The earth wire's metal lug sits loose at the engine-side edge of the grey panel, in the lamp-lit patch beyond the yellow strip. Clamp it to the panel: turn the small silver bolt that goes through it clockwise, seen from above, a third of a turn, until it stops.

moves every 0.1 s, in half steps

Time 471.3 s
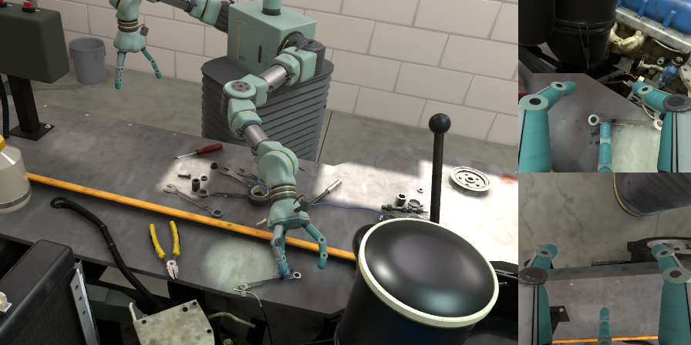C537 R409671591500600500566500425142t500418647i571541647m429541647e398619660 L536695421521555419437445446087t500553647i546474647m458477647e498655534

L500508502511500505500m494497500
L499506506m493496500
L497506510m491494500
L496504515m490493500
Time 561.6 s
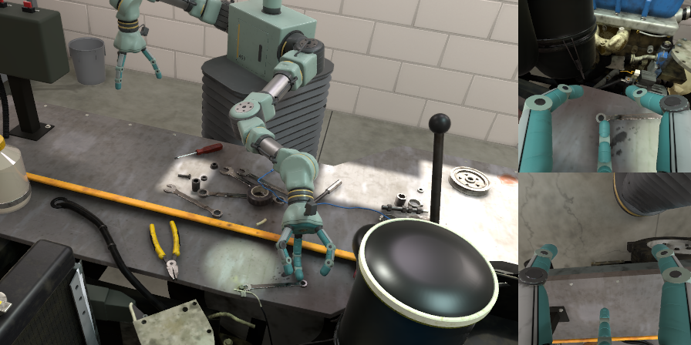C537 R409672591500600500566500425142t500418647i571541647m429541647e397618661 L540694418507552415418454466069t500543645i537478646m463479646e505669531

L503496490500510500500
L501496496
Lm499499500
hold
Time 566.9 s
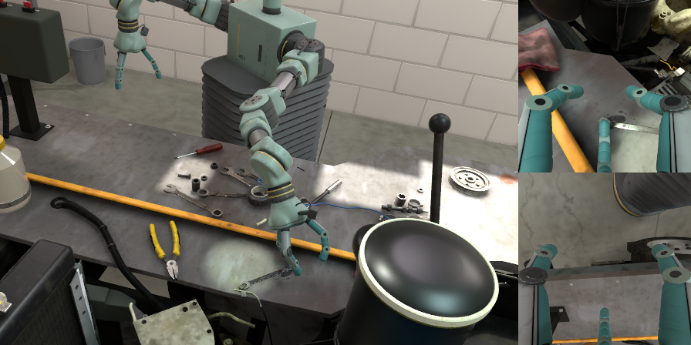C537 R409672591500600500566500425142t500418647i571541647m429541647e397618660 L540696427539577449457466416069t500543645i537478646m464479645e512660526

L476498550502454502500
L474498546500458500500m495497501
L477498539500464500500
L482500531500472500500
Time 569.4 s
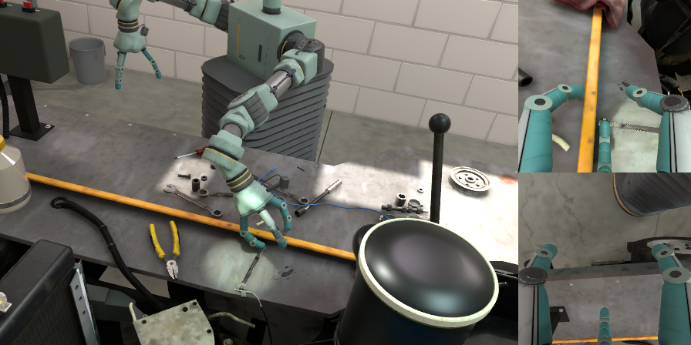C537 R409672591500600500566500425142t500418647i571541647m429541647e397618661 L525696445558576472522451415070t500543645i537478646m463479646e504661530

L516498500500506500500
L520500497500508500500
L518500498
L512500498500506500500m497497500
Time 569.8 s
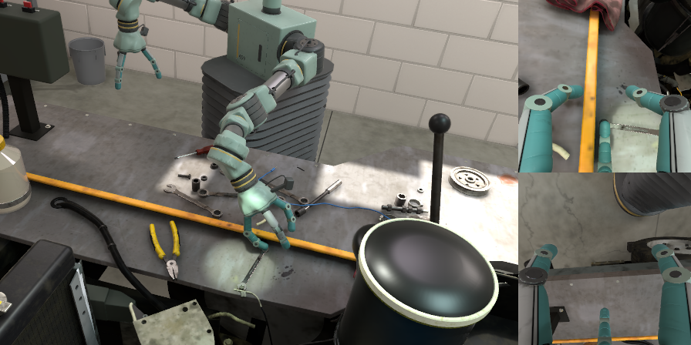C537 R409672591500600500566500425142t500418647i571541647m429541647e397618661 L527696444557576470520451415071t500543645i537478646m462478646e503662531

hold
Lm498497500
hold
Lm499497500
Lm499498500
L503496504m500498500
L500488502
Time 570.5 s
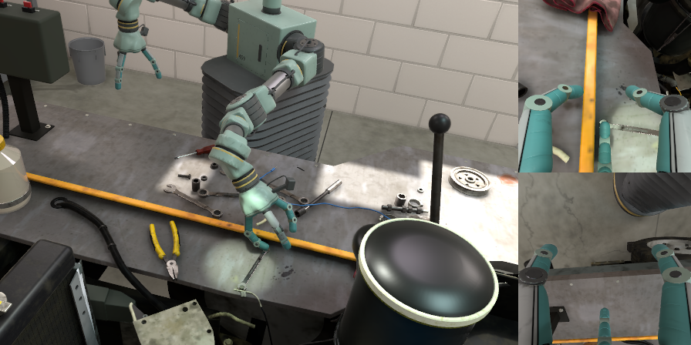C537 R409672591500600500566500425142t500418647i571541647m429541647e397618661 L528696444557576469519451415071t500543645i537478646m461478645e503663531

L495482505497500494500
L485478508490498487500
L471482512485494480500m501501500
L464488515480492474500m501502500
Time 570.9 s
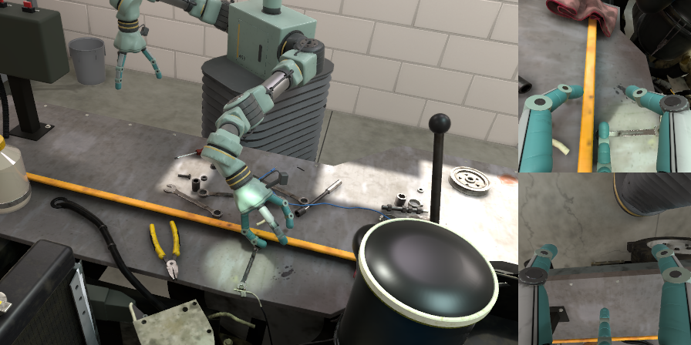C537 R409672591500600500566500425142t500418647i571541647m429541647e397618660 L526694444561572467517447417071t500543645i537478646m461476646e501663532

L464496517480490470500
L466502519480490468500
L474508518480492470500m501501500
L486510514483492476500
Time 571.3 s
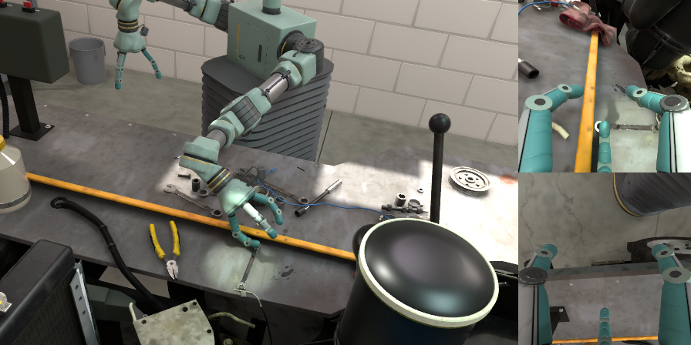C537 R409672591500600500566500425142t500418647i571541647m429541647e397618661 L520694446575554463510434425070t500543645i537478646m462478646e499667535

L495508511488494483500
L503504508
L507502505
Lm498498500
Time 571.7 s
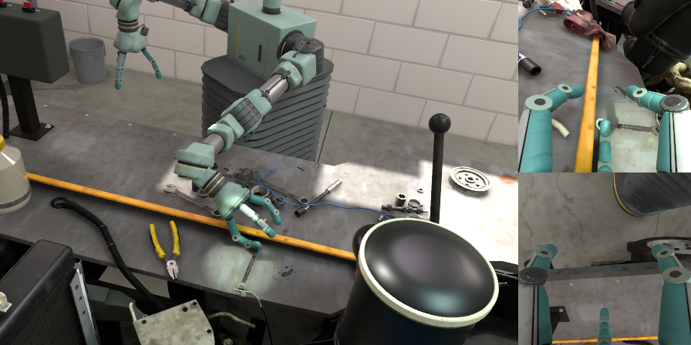C537 R409672591500600500566500425142t500418647i571541647m429541647e397618661 L520695447579549462508431428068t500543645i537478646m465481645e500669535

hold
Lm497497500
Lm496496501
hold
Lm495495501
L503492504502502502500m495495501
L504486503503502504500m495494501
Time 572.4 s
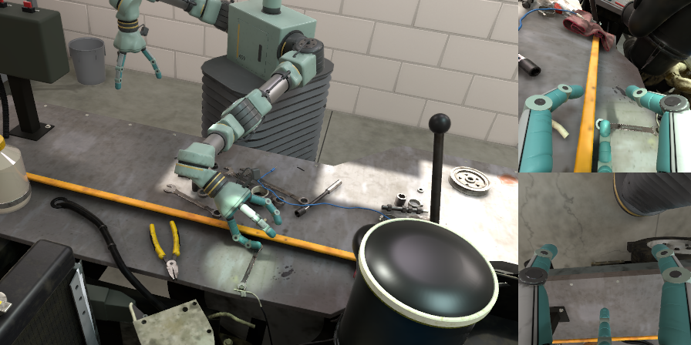C537 R409672591500600500566500425142t500418647i571541647m429541647e397618661 L520695446579549462508431428068t500543645i537478646m464480645e500669534

L503480504
L501480504m496496500
L493484507m499499500
L483490510498500500500m502502500
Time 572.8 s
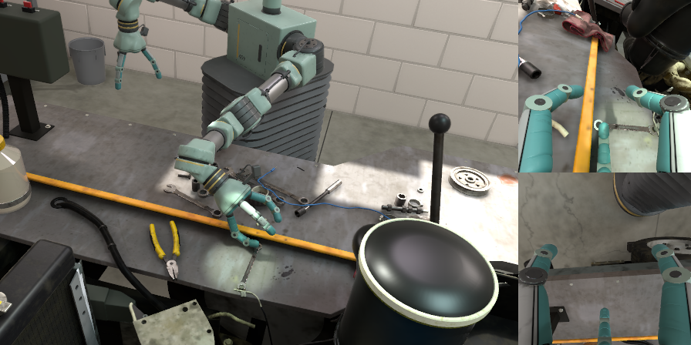C537 R409672591500600500566500425142t500418647i571541647m429541647e397618661 L519692446578550462509432427073t500543645i537478646m460475646e499667535

L476498513496500501500m503503500
L472504514496500499500
L480510513
L491512509498498498500
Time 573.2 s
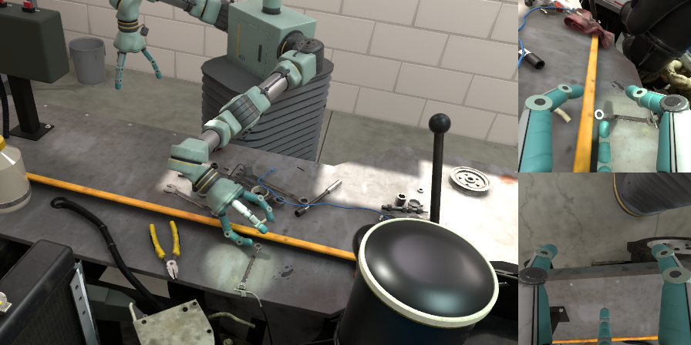C537 R409672591500600500566500425142t500418647i571541647m429541647e397618661 L515694448578549462508430429070t500543645i537478646m462478646e498666535

L501510508
L507506507
L507502507500500500500
hold
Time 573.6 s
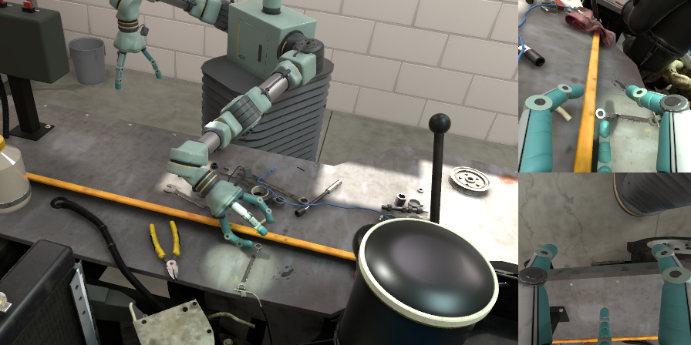C537 R409672591500600500566500425142t500418647i571541647m429541647e397618661 L515695448579549462509430429070t500543645i537478646m463479646e499666534

hold
Lm500500499
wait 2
L509498507m499499500
L515498506
L519498506m499498500
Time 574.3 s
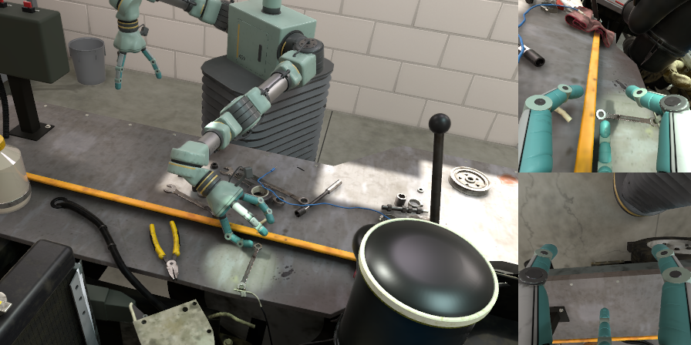C537 R409672591500600500566500425142t500418647i571541647m429541647e397618661 L516695448579549462509430429069t500543645i537478646m464480645e499668535

L523498503
L526498501500502500500m498498501
L528498498m498497501
L528498496502504498500
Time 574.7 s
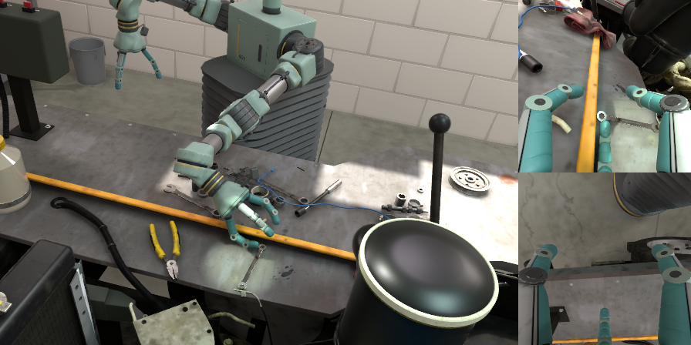C537 R409672591500600500566500425142t500418647i571541647m429541647e397618661 L519695447578549462509430429069t500543645i537478646m463480645e498671536

L526498497
L524498497
L520498497499502496500
L516498498499500494500
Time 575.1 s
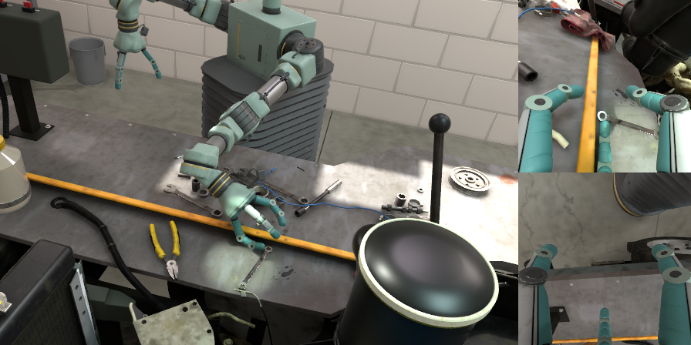C537 R409672591500600500566500425142t500418647i571541647m429541647e397618661 L523695446578549461507431428070t500543645i537478646m463479646e498673536

L512498500
Lm498497500
hold
hold
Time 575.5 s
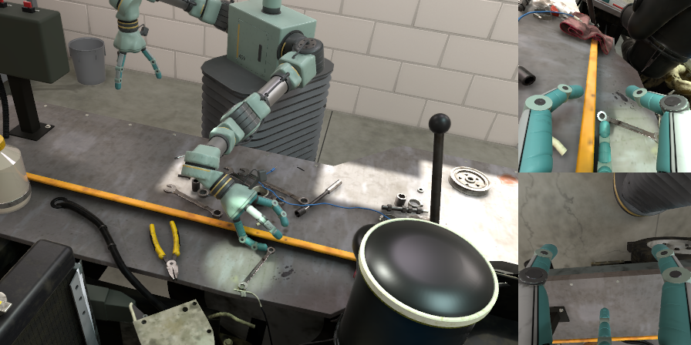C537 R409672591500600500566500425142t500418647i571541647m429541647e397618661 L524695446579547461506430429070t500543645i537478646m463478646e499673536

L504498503500500498500
hold
L503498504500500500500
L503494504505500505500
L502488502510502513500
L508484499515504518500
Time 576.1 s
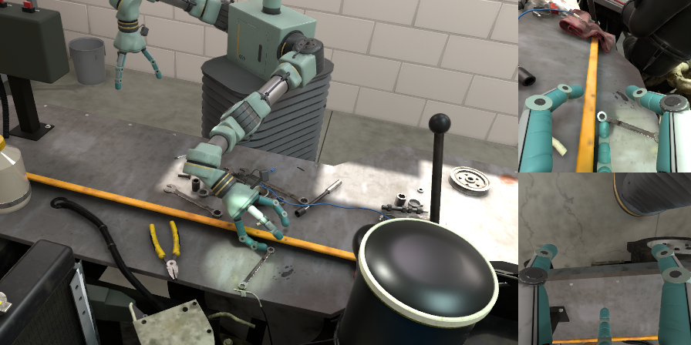C537 R409672591500600500566500425142t500418647i571541647m429541647e397618660 L524694445577551462508433426071t500543645i537478646m462477646e499672536

L514480498515504520500m500501500
L528484496515504518500m501502500
L536492495512504517500
L532500496510504513500
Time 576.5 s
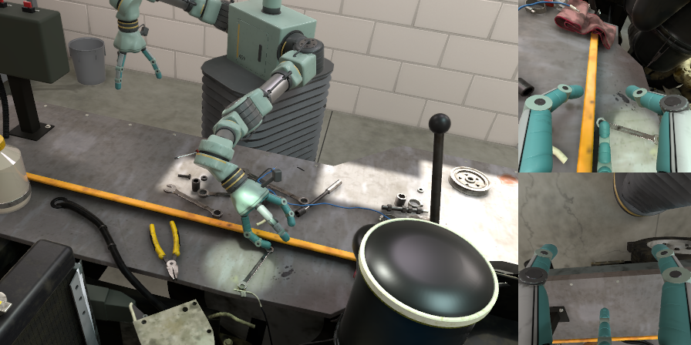C537 R409672591500600500566500425142t500418647i571541647m429541647e397618661 L527693444571561465513440421071t500543645i537478646m462478646e500667534

L520508499
L508510501503502504500
L503510504
L503506504
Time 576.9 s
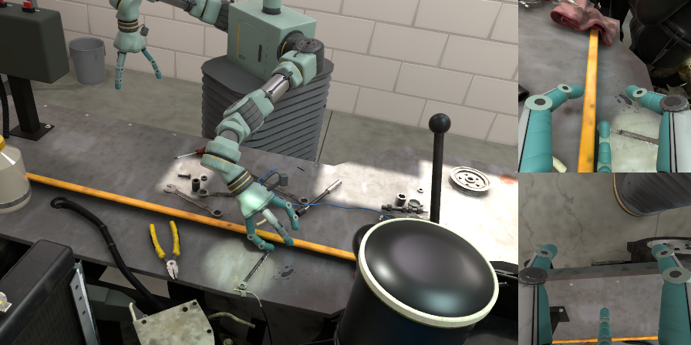C537 R409672591500600500566500425142t500418647i571541647m429541647e397618661 L530695444568565465514442420070t500543645i537478646m463479645e501668533

L501504504
L493500509498496500500
L487500512494492503500
L481498513492492503500
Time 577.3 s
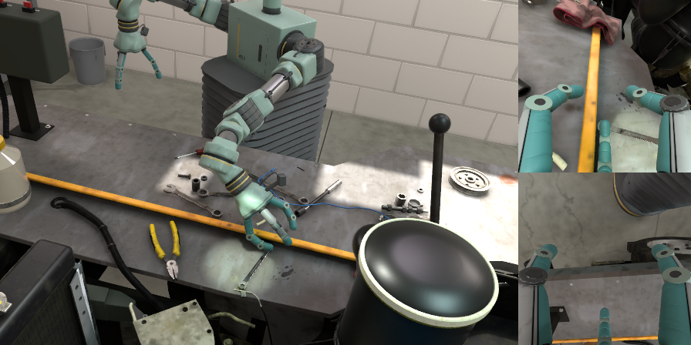C537 R409672591500600500566500425142t500418647i571541647m429541647e397618661 L528696445568565466516441421068t500543645i537478646m465480645e501668533

L481498511492492501500
L487498508m497497500
L493498505
L498498502m496497501
